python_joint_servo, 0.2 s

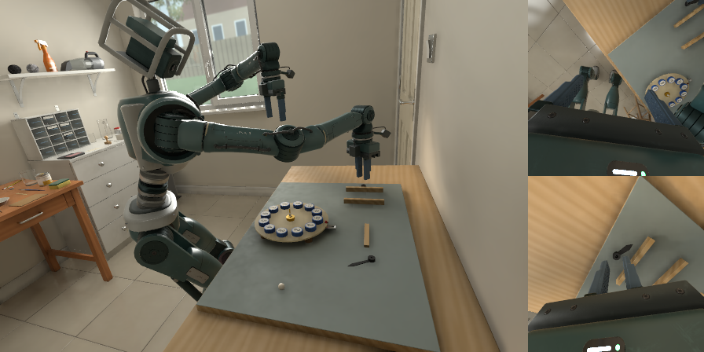R joints 73 18 -50 39 -128 97 9, 635 -266 65, 0 -2 -100, 5 -100 2, 25. L joints 109 0 -81 77 -73 102 -99, 410 -76 292, 0 0 -100, 0 -100 0, 110. Torso joints 352. Base. Camera 30 -1015 453, 29 89 -36, 93 -35 -13
right.servo_j([1.266, 0.317, -0.872, 0.678, -2.238, 1.693, 0.161])
right.gripper.move(0.025)
left.servo_j([1.898, -0.001, -1.414, 1.346, -1.280, 1.787, -1.736])
left.gripper.move(0.110)
torso.move(0.352)
base.move(0.000, 0.000, 0.000)

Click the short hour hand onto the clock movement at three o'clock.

right.servo_j([1.254, 0.312, -0.877, 0.662, -2.239, 1.669, 0.146])
left.servo_j([1.897, -0.001, -1.415, 1.345, -1.281, 1.787, -1.736])
